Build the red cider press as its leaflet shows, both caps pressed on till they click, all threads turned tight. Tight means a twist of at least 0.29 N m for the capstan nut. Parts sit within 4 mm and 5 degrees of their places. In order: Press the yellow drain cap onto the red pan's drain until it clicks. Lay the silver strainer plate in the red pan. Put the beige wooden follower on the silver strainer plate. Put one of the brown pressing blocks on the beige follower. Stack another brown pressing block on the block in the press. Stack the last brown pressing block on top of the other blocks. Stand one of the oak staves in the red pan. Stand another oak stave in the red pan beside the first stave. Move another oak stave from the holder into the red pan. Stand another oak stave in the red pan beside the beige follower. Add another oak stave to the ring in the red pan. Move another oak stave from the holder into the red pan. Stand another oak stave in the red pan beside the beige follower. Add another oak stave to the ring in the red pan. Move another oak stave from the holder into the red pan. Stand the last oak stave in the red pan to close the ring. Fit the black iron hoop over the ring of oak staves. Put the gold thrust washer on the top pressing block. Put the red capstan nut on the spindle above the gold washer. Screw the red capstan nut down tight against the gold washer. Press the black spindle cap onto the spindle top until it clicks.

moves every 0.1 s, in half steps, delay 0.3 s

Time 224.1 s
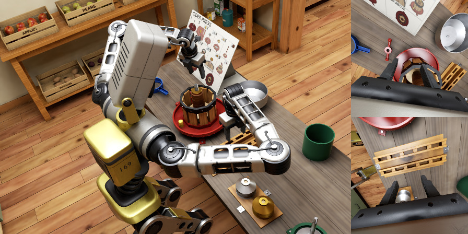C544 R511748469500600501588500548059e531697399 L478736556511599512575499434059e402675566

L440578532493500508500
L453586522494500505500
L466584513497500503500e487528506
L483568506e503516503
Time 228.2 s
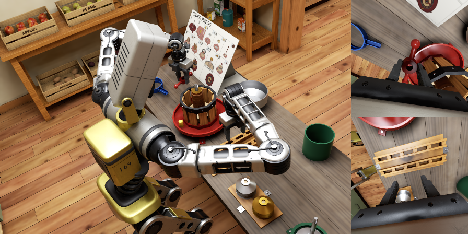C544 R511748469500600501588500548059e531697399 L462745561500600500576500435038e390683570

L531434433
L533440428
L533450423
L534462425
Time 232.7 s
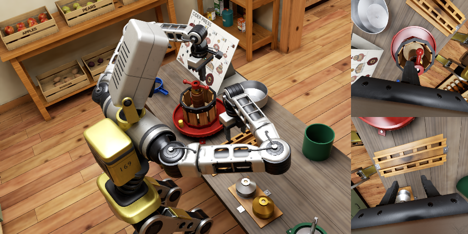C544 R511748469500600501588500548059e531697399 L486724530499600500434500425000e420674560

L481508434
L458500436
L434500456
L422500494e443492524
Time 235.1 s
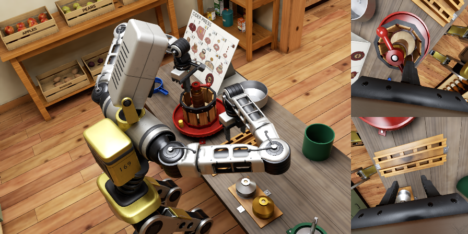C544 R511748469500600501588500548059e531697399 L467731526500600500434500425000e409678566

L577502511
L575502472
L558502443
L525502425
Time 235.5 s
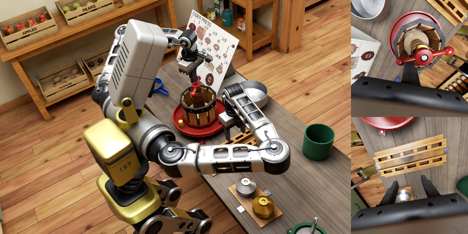C544 R511748469500600501588500548059e531697399 L477731538499600500434500425000e409680567

L497502422e526482479
L491500451
L496498482
hold
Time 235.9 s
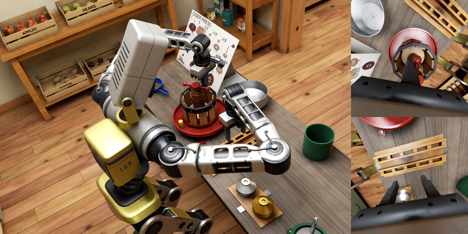C544 R511748469500600501588500548059e531697399 L486732525499600500434500425000e423679561

L498500501
L494500496
L467502484
L436502474
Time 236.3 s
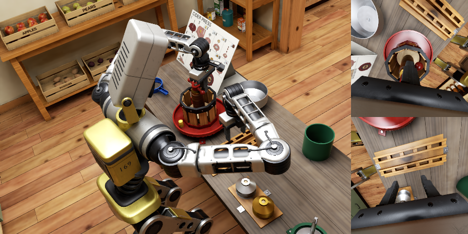C544 R511748469500600501588500548059e531697399 L486732521500600500434500425000e424677559

L421502494
L426500525
L447500557
L473500576
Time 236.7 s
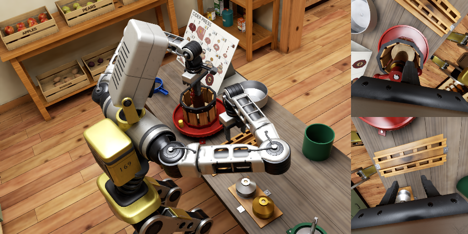C544 R511748469500600501588500548059e531697399 L476732518500600500433500425000e420677561

L511502576
L543502566
L566502543e541498488
L579502510
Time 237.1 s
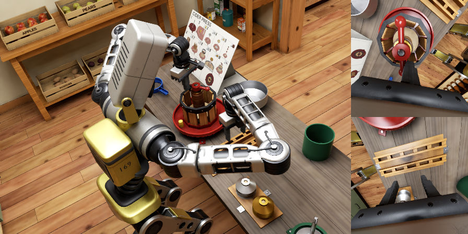C544 R511748469500600501588500548059e531697399 L467732531500600500434500425000e406679567

L575502472
L558502443
L525502425
L489500419
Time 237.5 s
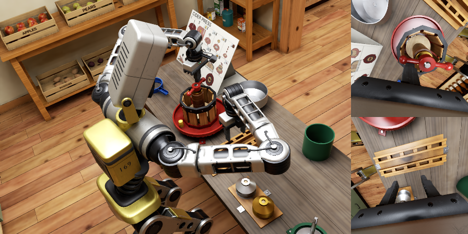C544 R511748469500600501588500548059e531697399 L482732537499600500434499425000e413680565

L457500434
L433500458
L422500494e443490524
L425502528
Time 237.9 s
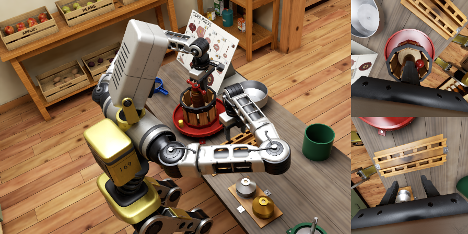C544 R511748469500600501588500548059e531697399 L484733521500600501434500425000e424679560

L445502558
L473502576
L511502576
L543502566
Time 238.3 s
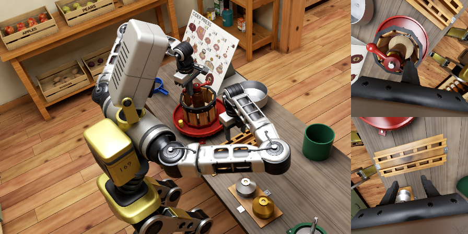C544 R511748469500600501588500548059e531697399 L469733522500600500434501425000e413677565

L567502542
L580502507
L574502470
L556502444e565488468
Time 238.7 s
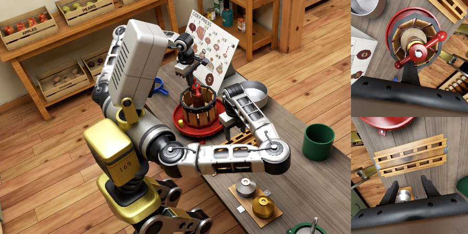C544 R511748469500600501588500548059e531697399 L473733537500600500434500425000e406681568

L523500426
L490500421
L455500435
L431500459
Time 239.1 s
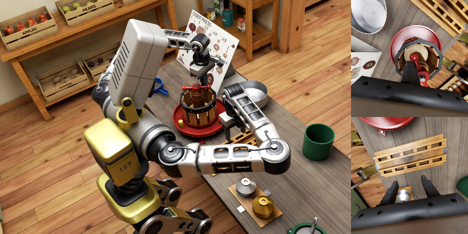C544 R511748469500600501588500548059e531697399 L487734530499600500434500425000e421680562

L423500495
L426502530
L447502557
L475502575e439512521
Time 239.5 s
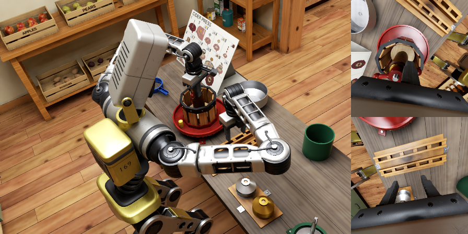C544 R511748469500600501588500548059e531697399 L476734518500600501433500425000e421678562

L513502577e472510511
L541500567e507508501
L554500546e530502493
L557502518
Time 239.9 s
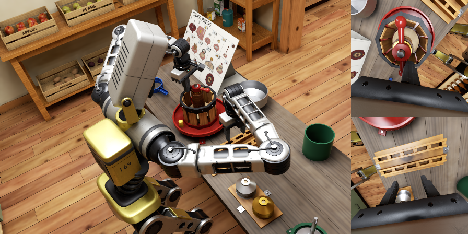C544 R511748469500600501588500548059e531697399 L467734531500600500434500425000e406680568

L548500500
L538500492
L532500492
L524500491
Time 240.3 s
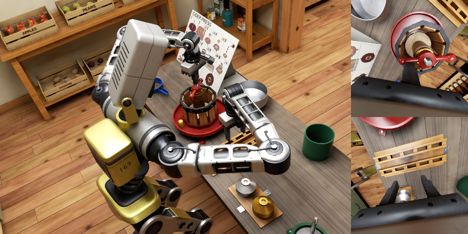C544 R511748469500600501588500548059e531697399 L478734538499600500433499425000e411681567

L516500486
L512500488
hold
hold
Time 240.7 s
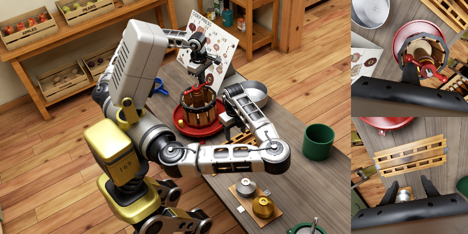C544 R511748469500600501588500548059e531697399 L484734537499600500434500425000e417681564

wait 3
L509500487
L511500486
L513500485
hold
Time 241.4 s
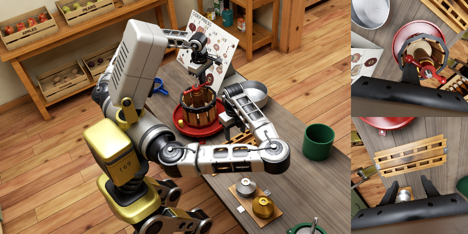C544 R511748469500600500588500548059e531697399 L484734536499600501434500425000e419681564

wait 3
L502500495
L495496502
L493474503
L490452507499500498540
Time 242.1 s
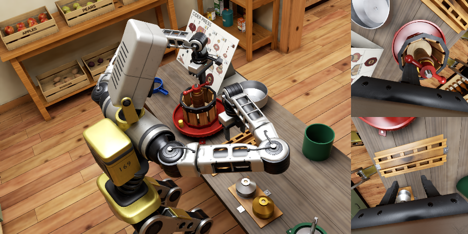C544 R511748469500600500588500548059e531697399 L484734536498600502434500425000e419681563

L469464529500500500540
L446490551498500501533
L433514561
L431528565e417520525
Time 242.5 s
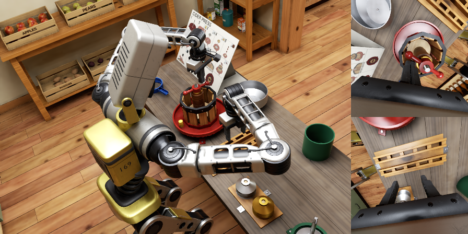C544 R511748469500600501588500548059e531697399 L483729537500600501433501425015e417679564

L431536565
L431538565
L431540565
L431538565
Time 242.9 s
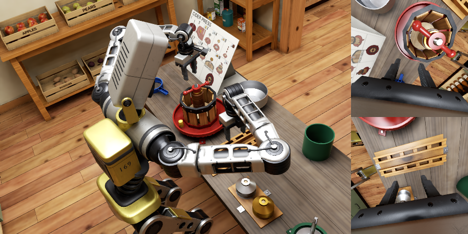C544 R511748469500600501588500548059e531697399 L470730550500600500433500425048e401682569

L431538565
L432538564
L432538564
L431538565
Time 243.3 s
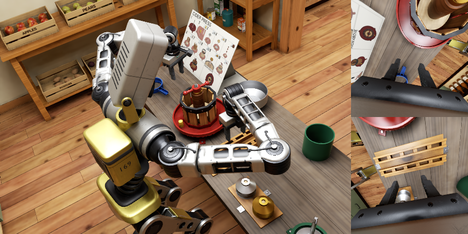C544 R511748469500600501588500548059e531697399 L454739564500600500433500425048e383690572

L431538566
L431538566
L432536564
L432536564
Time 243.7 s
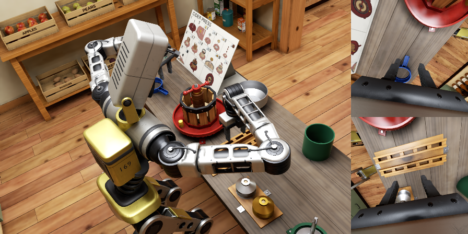C544 R511748469500600501588500548059e531697399 L439747579500600500433500425048e367696569

L432538564
L432538564
L431538565
L431538565
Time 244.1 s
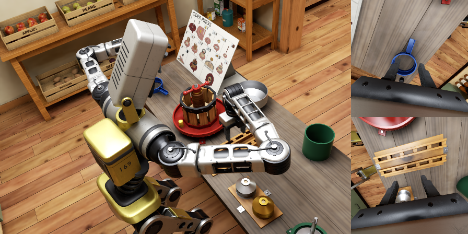C544 R511748469500600501588500548059e531697399 L423756593500600500433500425048e357701565

L432538564
L436536562
L446528551
L461520535
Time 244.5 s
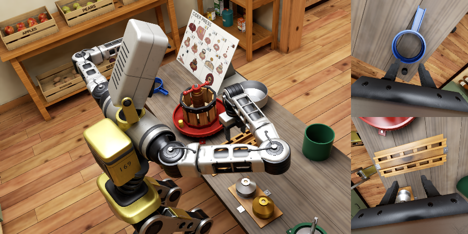C544 R511748469500600501588500548059e531697399 L408764608500600500433500425048e352703563

L481510517
L496502506
hold
L500500500
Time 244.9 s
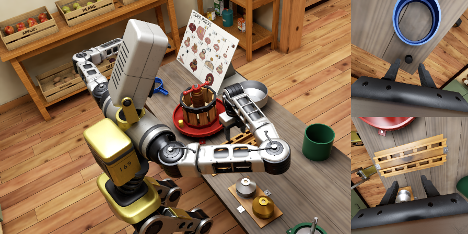C544 R511748469500600501588500548059e531697399 L396771619500600500434499425048e352704563

hold
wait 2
L502524499
L504546498
L502552499
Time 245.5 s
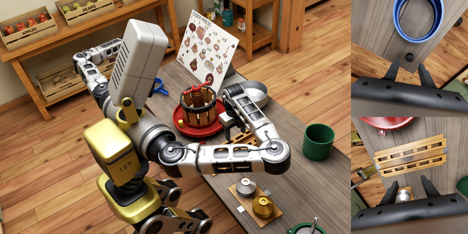C544 R511748469500600501588500548059e531697399 L395771619500600500433500425048e353704563

L502544499501500497500
L502526499
L500508500
hold
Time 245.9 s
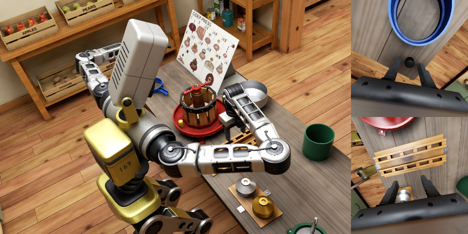C544 R511748469500600501588500548059e531697399 L396781619500600500434500425048e354705564

L500500500500500500460
L500500500500500500460
L500500500500500500466
hold
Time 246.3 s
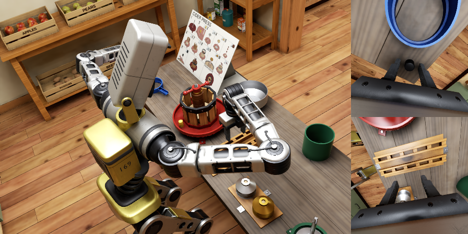C544 R511748469500600501588500548059e531697399 L396783619501600500434501425048e355705564

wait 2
L500470500
L502440499
L513422485
L527416468
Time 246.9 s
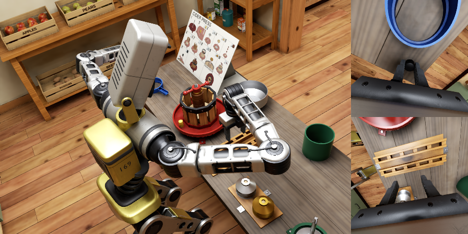C544 R511748469500600501588500548059e531697399 L396782619500600500433500425024e355705564

L542424452
L554436440
L561442432
L562446430
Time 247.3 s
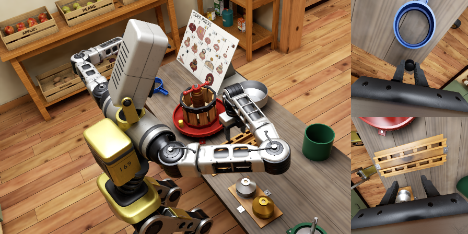C544 R511748469500600501588500548059e531697399 L400765614501600501434501425024e351703562

L564448429
L563450427
L563452427
L564454429e539482517
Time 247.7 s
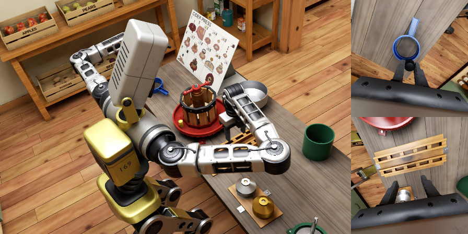C544 R511748469500600501588500548059e531697399 L413752599500600501434501425024e351702562

L566458428e549474520
L567458425
L567460425
L566462424
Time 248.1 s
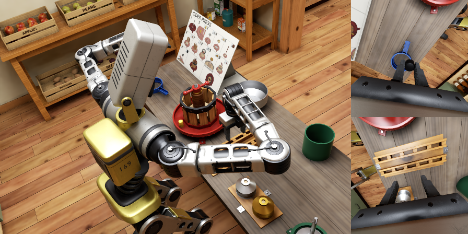C544 R511748469500600501588500548059e531696399 L428741583500600501434501425024e357700566

L566466424
L569466425
L569468425
L568470423e585464499
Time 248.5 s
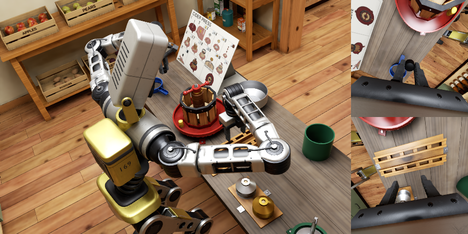C544 R511748469500600501588500548059e531697399 L443732567500600501434501425024e370694570

L568474423
L570476422
L570478422
L567480425
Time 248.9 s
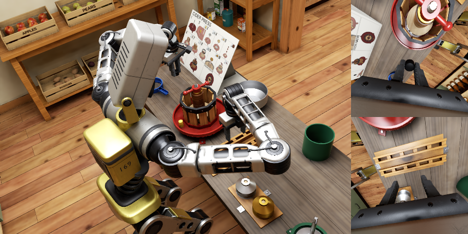C544 R511748469500600500588500548059e531697399 L458725549500600501434501425024e389687571

L555484438
L540490453
L522496477
hold
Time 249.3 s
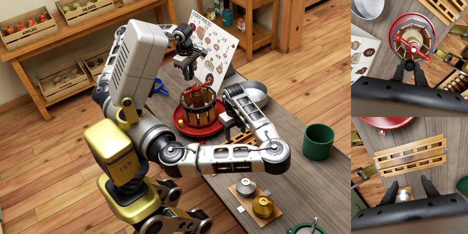C544 R511748469500600501588500548059e531697399 L473721533500600501433500425024e409681567

L500500500
hold
hold
hold
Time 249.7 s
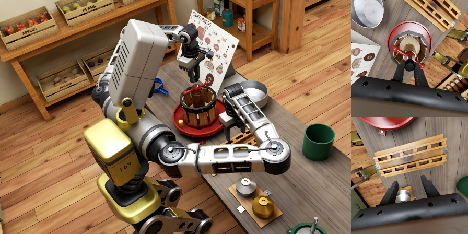C544 R511748469500600501588500548059e531697399 L477720528500600500434501425024e416679564

hold
L501512502e498498501
L501524502
L501526502
L500522500
L500520500
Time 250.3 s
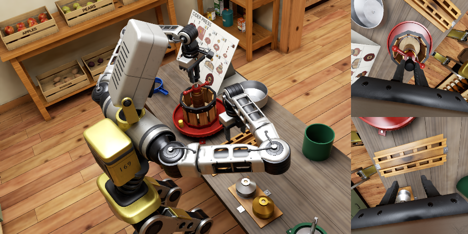C544 R511748469500600501588500548059e531697399 L477721528500600500434501425024e416679564

L498518501
L498510501
hold
hold
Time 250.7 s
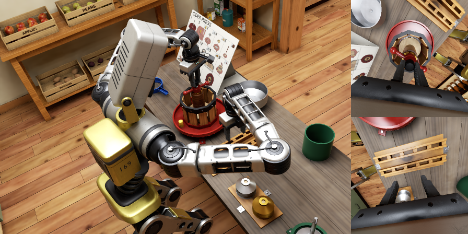C544 R511748469500600501588500548059e531697399 L477726528501600500434501425024e416681565

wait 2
L501506502
L501512502
L500518500
L500522500
hold
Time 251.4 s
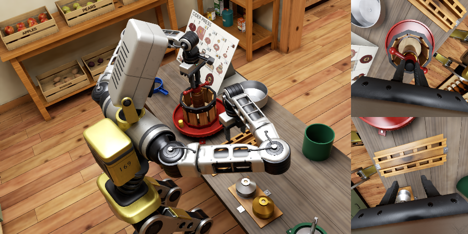C544 R511748469500600501588500548059e531697399 L477727528501600500434501425024e416682565

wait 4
L501510502
L501502502499500503517
L501500502
hold
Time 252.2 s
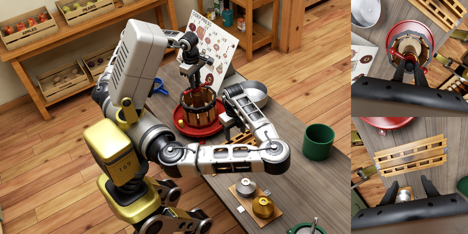C544 R511748469500600501588500548059e531697399 L477728528501600500434501425024e415682565

hold
L499496498
L500480500
L496460502500500500539
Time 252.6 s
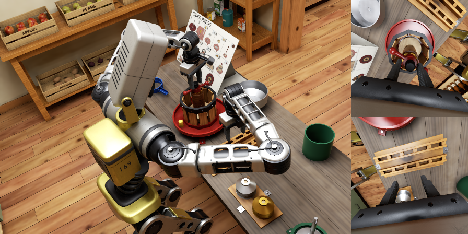C544 R511748469500600501588500548059e531697399 L477728528500600500434500425041e416682565

L480444509
L463436519
L448440526e448474506
L444448526e437466502
